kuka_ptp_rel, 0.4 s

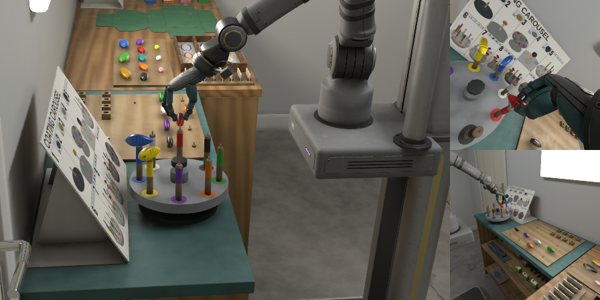R joints -82 20 -70 121 20 17 8, 485 113 183, 1 3 -100, 100 -9 1, 11, tips 13 28 104, 20 51 106, 5 52 105. Torso joints 582. Base. Camera 619 1561 785, -15 -89 -43, -99 14 5

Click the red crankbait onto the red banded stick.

PTP_REL {A1 3.22, A2 0.14, A3 3.25, A4 0.01, A5 1.23, A6 -0.77, A7 -1.47}
GRIP(0.0)
SET_index({index_x -0.2, index_y -1.3, index_z 0.4})
